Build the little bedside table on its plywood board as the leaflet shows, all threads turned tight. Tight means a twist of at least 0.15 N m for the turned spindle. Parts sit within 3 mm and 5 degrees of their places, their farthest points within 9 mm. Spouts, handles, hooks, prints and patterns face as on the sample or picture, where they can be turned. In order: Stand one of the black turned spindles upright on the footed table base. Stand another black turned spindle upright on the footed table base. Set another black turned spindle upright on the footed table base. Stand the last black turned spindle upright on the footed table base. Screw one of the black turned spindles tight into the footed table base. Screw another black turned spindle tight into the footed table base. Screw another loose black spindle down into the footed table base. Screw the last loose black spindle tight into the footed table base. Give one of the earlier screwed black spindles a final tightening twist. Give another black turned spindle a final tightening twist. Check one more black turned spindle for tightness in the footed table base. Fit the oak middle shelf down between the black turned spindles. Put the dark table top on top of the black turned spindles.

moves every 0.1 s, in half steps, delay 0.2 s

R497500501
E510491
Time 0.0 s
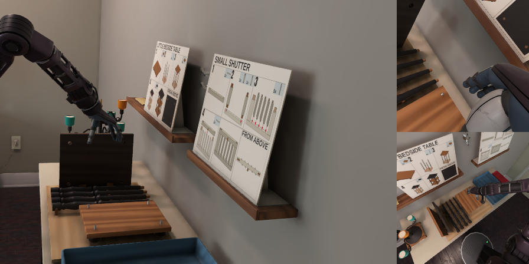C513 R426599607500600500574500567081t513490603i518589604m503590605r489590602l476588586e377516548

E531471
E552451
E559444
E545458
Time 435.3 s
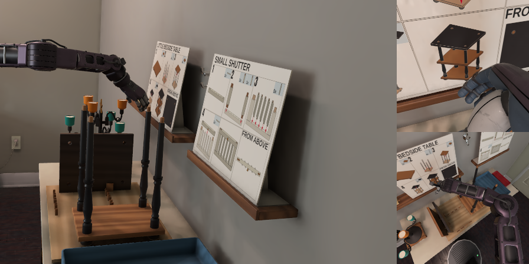C513 R445578672498578563596520478048t512509604i518570605m504570605r489570602l477571592e378533598

R498542501e500544500
R498538501e499544498
R496530501e499540498
R496516501e499526498
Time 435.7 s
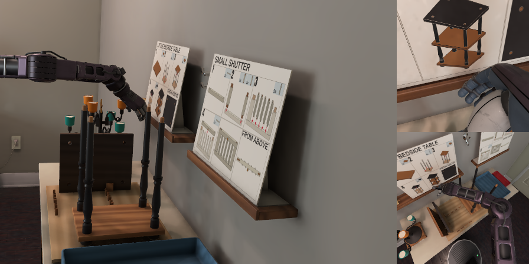C513 R445587672498578563596520478048t512509604i518570605m504570605r489570602l477571592e378542599

hold
hold
hold
hold
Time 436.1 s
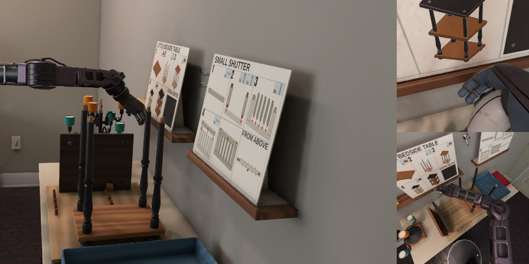C513 R445590672498578563596520478048t512509604i518570605m504570605r489570602l477571592e378548598

hold
E497500
R498500501 E480500
E457500
E440500
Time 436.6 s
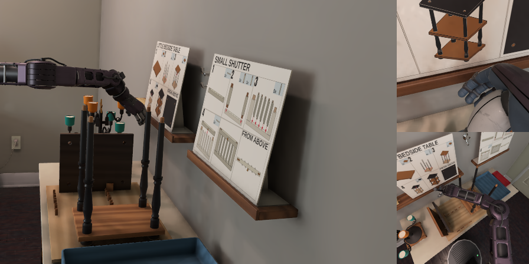C513 R445590672498578563596520478048t512509604i518570605m504570605r489570602l477571592e378548598

E445500
hold
hold
hold
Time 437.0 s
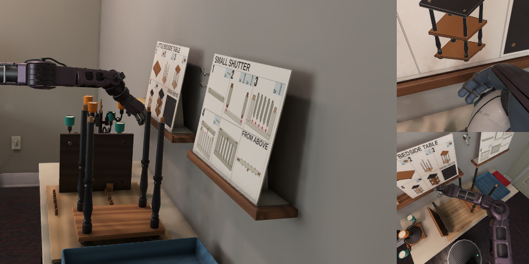C513 R445590672498578563596520478048t512509604i518570605m504570605r489570602l477571592e378548598

hold
hold
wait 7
R490500504498490496500i500499500
R484504508496480494500t500502500r500499500
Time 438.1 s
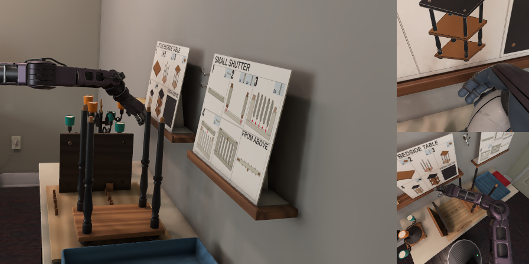C513 R445590672498578563596520478048t512509604i518570605m504570605r489570602l477571592e378548598

R478506512496470490500t500501500m499499500
R474506516496464488500t500501500m499500500l500499500
R472506516494462486500i500499500m500499500
R472508516494460486500t500501500m500500501r500499500l500499500
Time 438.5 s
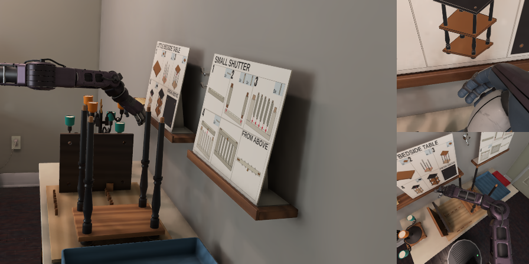C513 R442591673494579561598516489047t513510604i518569605m504569605r489570602l477571592e377549597

R472508516494460486500t500506500i500497500m500499500
R472508516494460488500t500501500i500499500m500500501r500499500l500499500
R470508516494460488500m500498500
R470508516494460488500t500499500r500499500
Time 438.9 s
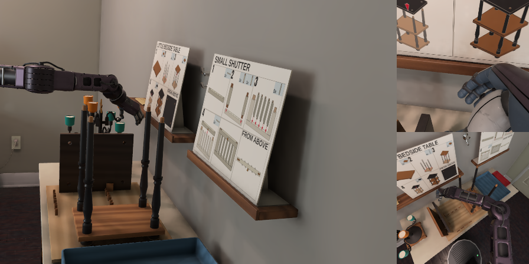C513 R437593675486582555599507515045t513511604i518568605m503569605r489569602l477570592e377551596

R470508518494460486500
R472508518494462486500t500501500i500499500r500499500l500499500e502508506
R470508518494460486500m500499500e500506504
R470510516492460488500r500499500
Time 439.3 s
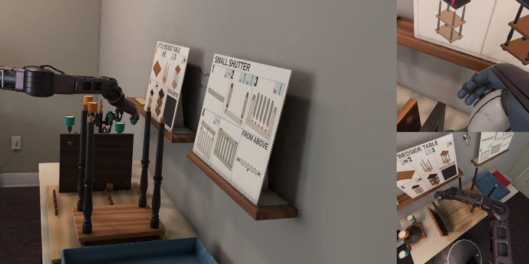C513 R432595678479586547591500540043t512512604i518567605m503567605r489568602l477569592e377554596

R470510516492460488500i500499500
R472508516494460486500t500501500r500499500l500499500
R470508516494460486500i500499500m500499500r500499500
R470508518494460486500r500499500
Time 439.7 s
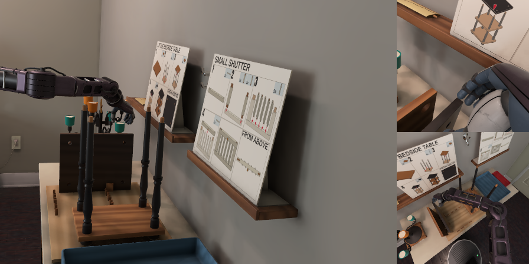C513 R426597681476590536577495563042t513512604i518566605m503566605r489567602l477568592e378555597

R468508518494460488500t500506500i500497500m500498500r500499500
R470508518494460488500t500501500i500499500m500499500r500499500l500499500
R470508516494462486500
R470508516494462486500t500499500m500499500r500499500l500499500
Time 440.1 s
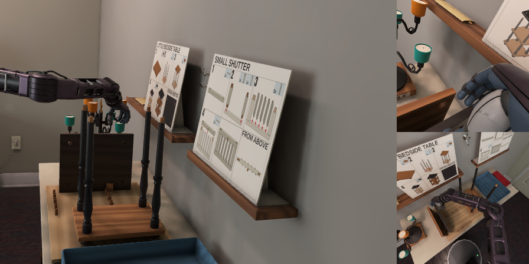C513 R421599683476593526556491582039t513514604i518565605m503565605r489566602l477568592e379558600

R468508518494460486500
R470508518494460488500i500499500r500499500l500499500
R470508518494460488500r500499500e506502522
R470508516492460486500r500499500l500499500e506498522
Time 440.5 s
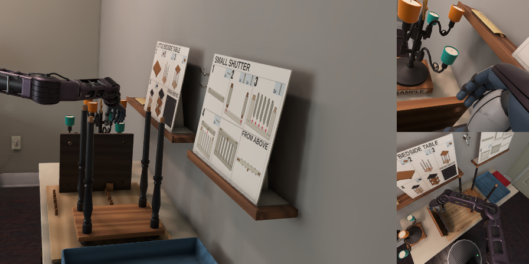C513 R416601686479596517532491594037t512515604i518565605m503564605r489565602l477567592e380560603

R468508516492460486500t500505500i500497500m500498500r500499500e506496522
R468508516494460488500t500501500i500499500m500499500r500499500l500499500
R468508516494460488500t500505499i500496499m500498499
R468510516494462488500t500499500i500500499m500499500r500499500l500499500
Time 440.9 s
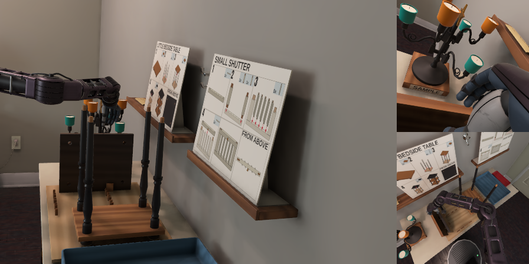C513 R410603689484599507505494600035t513515604i518563605m503564605r489564602l477566592e381561608

R468510516494462486500i500501500
R468508516494462486500t500499500i500501500r500499500l500499500
R470508516494462488500
R472508514494464490500
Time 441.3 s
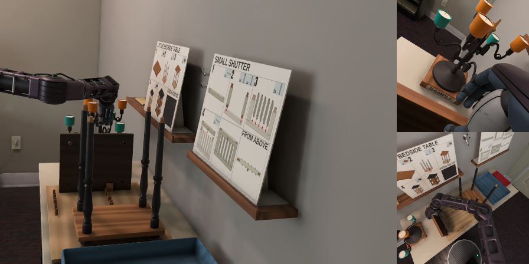C513 R405605691492600500478498598032t513517604i518562605m503562605r489563602l477565592e382561613

R478506512494472492500
R484502508496482494500t500500501i500500501
R490500504498492496500
hold
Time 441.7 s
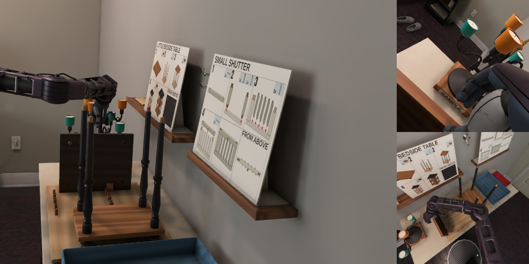C513 R400607694500600495456504590032t513517604i518562605m503562605r489563602l477564592e383562618

hold
hold
R498522502e500506502
R498546502e498514500
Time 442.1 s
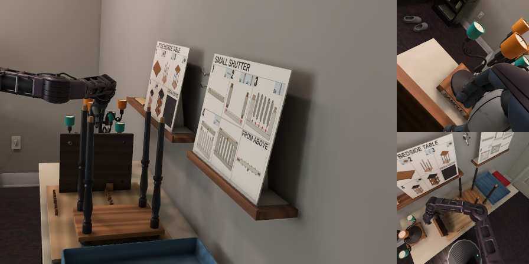C513 R399607694502600495453506588032t513517605i518562606m503562605r489563602l477564592e383561618

R500570502
R502580502
R500582502
R498572502502500498500
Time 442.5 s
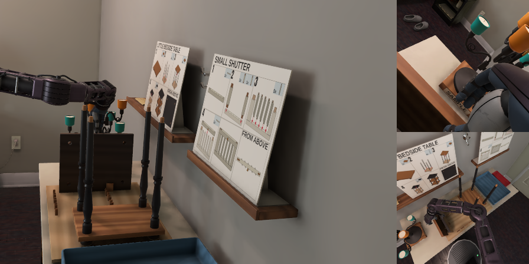C513 R400615694502600495453505588032t513517605i518562606m503562605r489563602l477564592e383564619

R498556500
R498540500
R498522500
hold
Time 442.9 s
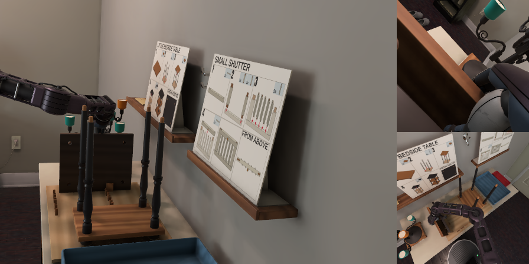C513 R400629694502600495453505588032t513517605i518562606m503562605r489563602l477564592e381572620

hold
R496498502t500506500i500493500m500495500r500495500l500496500
hold
Rt500506500i500493500m500495500r500495500l500496500
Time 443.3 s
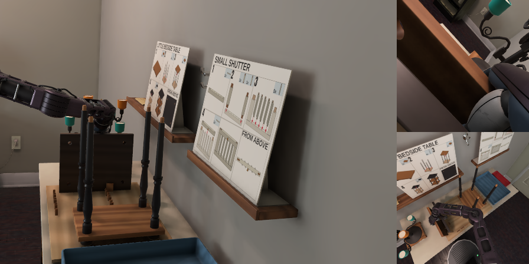C513 R400632694502600495453505588032t513517605i518562606m503562605r489563602l477564592e381574621

Rt500505500i500493500m500495500r500495500l500495500
Rt500505500i500493500m500495500r500495500l500495500
Rt500505500i500498500m500495500r500495500l500495500
Rt500501499i500499499m500495500r500495500l500494500
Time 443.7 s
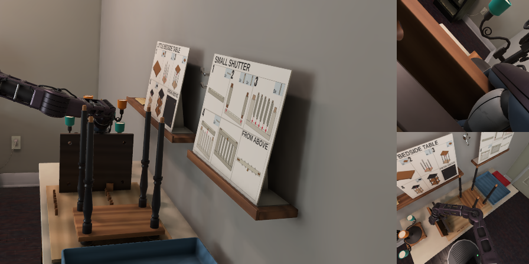C513 R400632694502600495453505588017t513524605i518553606m503555605r489556602l476558592e381574621

Rm500495500r500495500l501494500
Rt500510497i500492498m500498499r500493500l501492500
Rt503528489i499484495m500495497r500494500
Rt505541478i498477490m500491495
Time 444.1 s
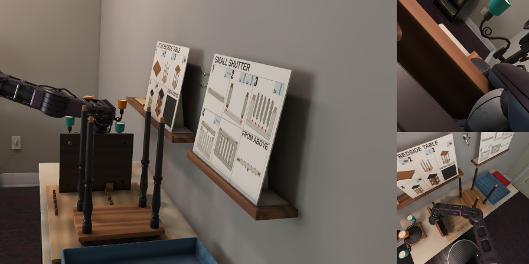C513 R400632694502600495453505588014t513524605i518552606m503550606r489550602l477551592e381574621

Rt506544472i498474487m501489494r501492497
Rr501491496
Rm501489494r501490496l500497499
Ri498473487
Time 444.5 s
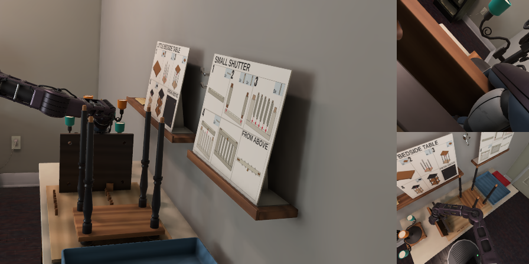C513 R400632694502600496453505588010t514528604i519551606m504550605r489548603l477547592e381574621

hold
hold
Rr502490496l501500500
hold
R500500500
Rt505542473m500489495r502490495l501498499
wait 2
R502484500498502500500
R502466500
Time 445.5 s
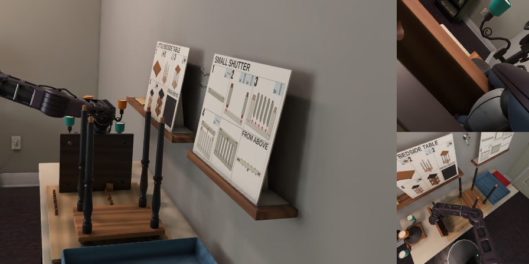C513 R400632694502600496452505588010t513528604i517551606m503550605r488547603l477546592e381574621

R500440502
R496422502e508454490
R492408498502504500500
R490406496506504502500
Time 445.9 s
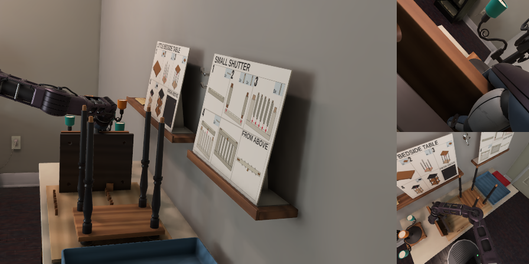C513 R401627694502600495452506588010t513527604i517551606m503550605r488547603l477545591e381572620

R488402488514508504500i499473486l499499500
R484398482522510504500
R480388474530512506500t501541474i499471485r502493497l499500500e487472426
R476382470534512508500e481476422
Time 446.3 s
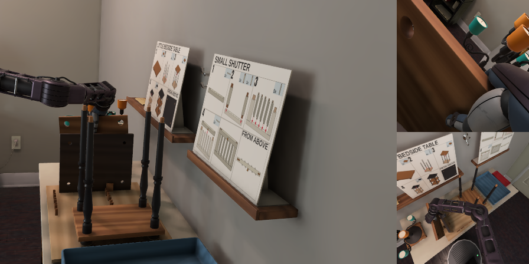C513 R399611693500600499455501589010t516528604i517552607m503549605r489544602l477544591e382564615

R474378468536514508500e477480424
R474380468536516508500e473482426
R478390470536516506500e471484430
R482400470536516504500e469494436
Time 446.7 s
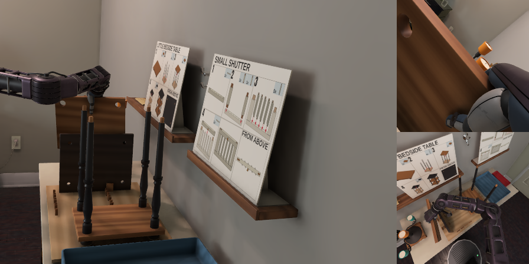C513 R396589688497598521463480591010t515528604i518552607m503549605r489545602l476544591e379559600

R486416468536518502500e465500436
R490428468536520498500e461500435
R496444470534522494500t500541474r501491495l501501500
R498452470532524492500
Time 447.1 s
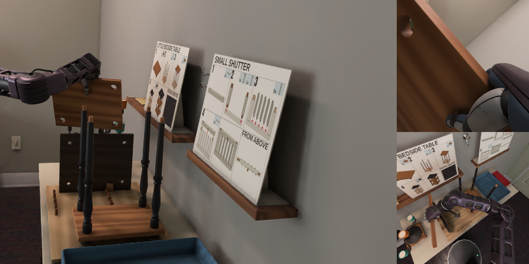C513 R393569682498590544474457587010t515528604i518552607m503549605r489545602l476544591e373557587

R502464472530524492500
R504470472530524490500
R506476474530526488500
R506480474530526486500
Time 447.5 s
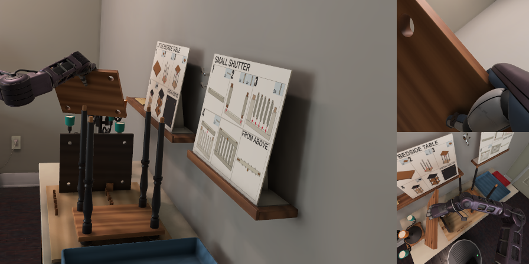C513 R393560677509579561485440579010t515528604i518552607m503549605r489545602l477545591e365558576

R506484476530526486500t499541474r502490495
R508488476530526484500
R510492478528526484500
R512494480528528484500
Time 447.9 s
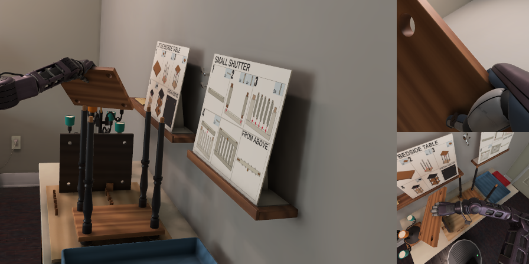C513 R396556672527564572492427568010t515528604i518552607m503549605r488545602l477545591e357560568

R512496482528528484500
R512496482526528484500
R514496480526528484500
R514494480528528484500t498541474r503490495l500499500
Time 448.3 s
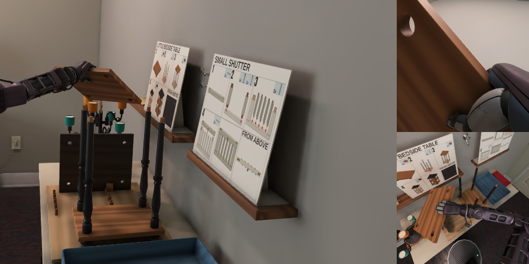C513 R399556667546547576496416554010t514528604i518552606m502549605r488545602l477545591e351565564

R514494478528528484500e480572510
R514494476526530484500e482564512
R514492474524532484500
R514494474522532484500
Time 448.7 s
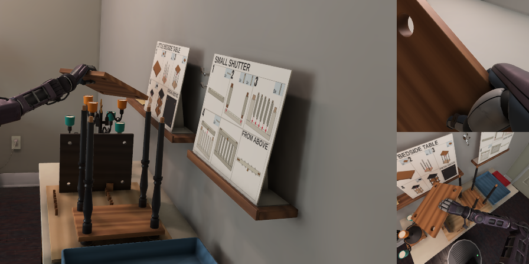C513 R404555662563529572497408540010t514527604i518551606m503549605r489546603l477545591e347578564

R514494472522534486500
R514494470520534486500
R514494468518536486500i498474486m502491495l502498499e486556524
R514494466516536488500e488556528
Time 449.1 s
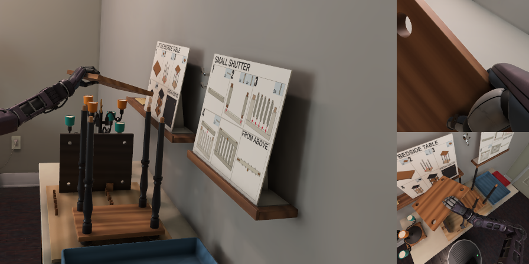C513 R408555656580513559496404527010t513527604i518551606m503549605r490546603l477546592e344587566

R514494464514538490500
R516492464512538490500
R517492462510538490500m499492496
R517492460508538490500
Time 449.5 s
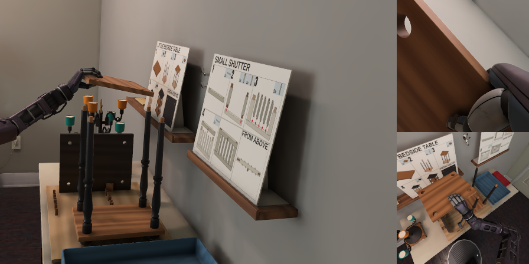C513 R412554648592503538495402518010t513527604i518550606m505549605r490546603l477546591e342596571

R517490456506540492500
R517490454504540494500
R517490454502540498500
R517490454500540498500
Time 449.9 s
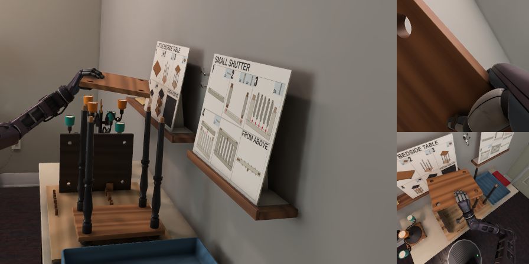C513 R416553639599497513495401514010t513527604i518550606m503549605r490546603l477546591e342600574

R517490452500540498500
R517490452500540498500
R517490450500540500500
R517488452500540500500
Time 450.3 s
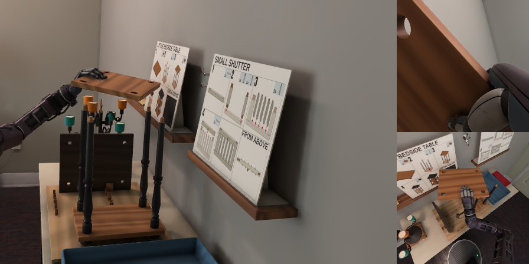C513 R420552628599497486499401514010t513527604i517550606m503549605r490546603l477546591e344602577

R519490452500542500500
R519490452500542500500
R519492454500540500500
R519492458498540498500e517518540
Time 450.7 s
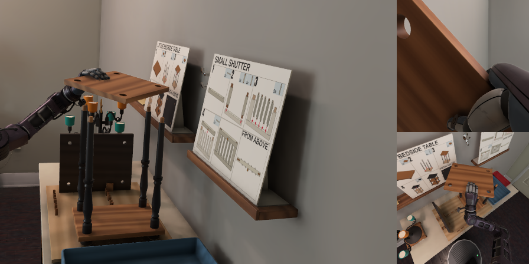C513 R424551617591499459505401513010t513527604i517550606m503549605r490546603l477546591e347603581

R520498466496540496500e515528556
R524506478494540496500e517532566
R526514490492540494500e519528572
R526520502490540494500e519524576
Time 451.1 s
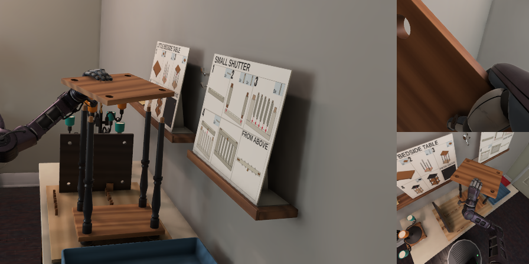C513 R428551608577499436509401511010t513527604i517550606m503549605r490546603l477546591e351607590

R526524510488538492500e519516574
R524526516486534492500e521510572
R520524516488530492500e517504562
R516518514488524492500e517498554
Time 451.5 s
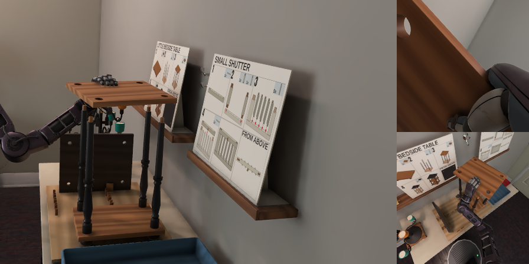C513 R434555606557494418509401514010t513527604i517550606m503549605r490546603l477546591e355611605

R510512512490518494500e513496540
R506506510492512496500e510496530
R502502506494508496500t500542475i499475487r501489493e508498520
hold
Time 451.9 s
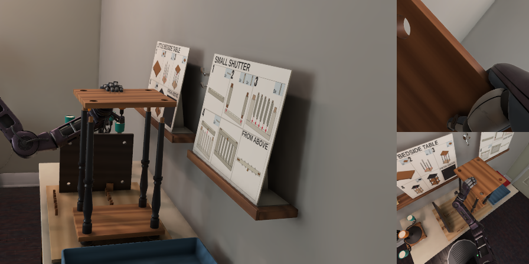C513 R438560608542487410508402519010t513527604i517550606m503549605r490546603l477546591e358612616

R496498502496502498500
R496496502
hold
hold
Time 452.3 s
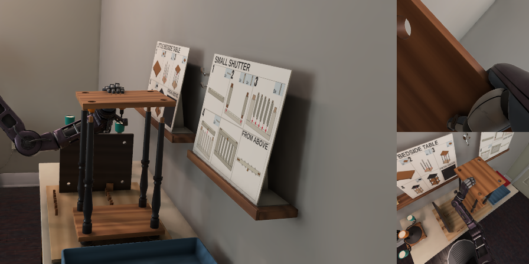C513 R438561609538485409508402520010t513527604i517550606m503549605r489546602l477546591e359612620

hold
R494494502
R492492502
hold
hold
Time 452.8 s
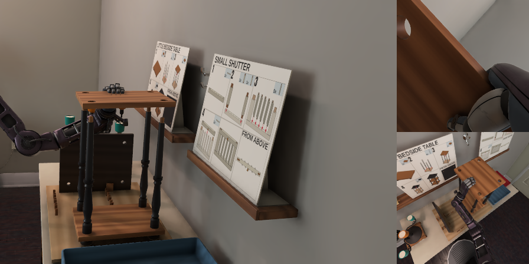C513 R439561609538485409508402520010t512527604i517550606m503549605r489546602l477546591e359611620

hold
R494506502498500502500e490508510
R492518502496500504500e482516516
R490528502496500506500e480518510
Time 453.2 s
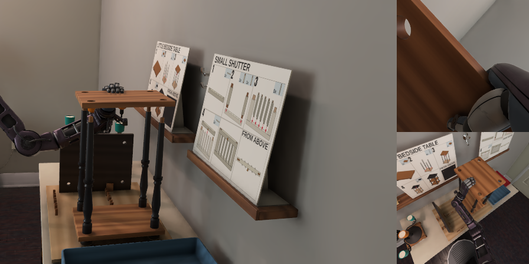C513 R438561609538485409508402520010t512527604i517550606m503549605r489546602l477546591e359612620

R490528502496500504500e484514500
R492528502e488510494
R494526500e492506494
R496526502
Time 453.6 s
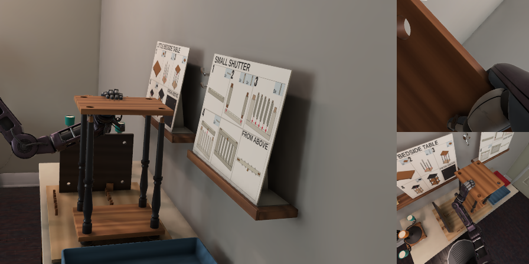C513 R437567609539485409512403521010t512527604i517550606m503549605r489546602l477546591e355615622

R496526502
R496524502e492508508
R496526502e490508512
R496526502e490508512
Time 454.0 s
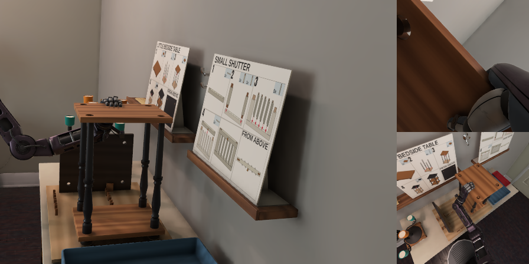C513 R437573609538485409512403521010t512527604i517550606m503549605r489546602l477546591e354616622

R496526502r502490494l500498499e492506510
R496526500
R496526500
R494522502i499475487m501493497r502491495
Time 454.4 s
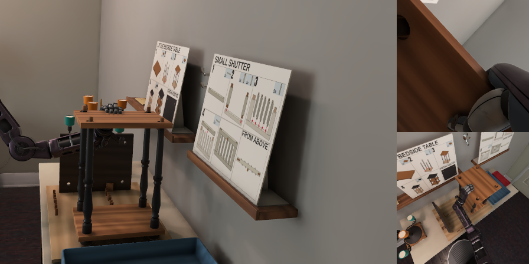C513 R437579609539485409512403521010t512526605i517550606m503548605r489546601l477545591e352618625

R494518502
R496510502
Rr500492495
hold
